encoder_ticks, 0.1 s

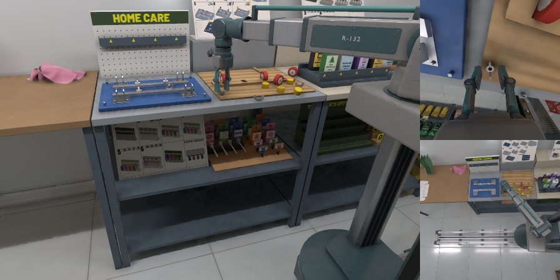R joints 55 88 90 90 0 -88 17, 415 -525 840, 0 0 -100, -95 -31 0, 34. Torso joints 605. Base. Camera 744 518 1202, -23 -84 -49, -97 25 1
2675,3044,90,90,2045,1052,2243,34,605,0,0,2048

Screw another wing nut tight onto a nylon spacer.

2675,3029,90,90,2045,1067,2243,34,605,0,0,2048
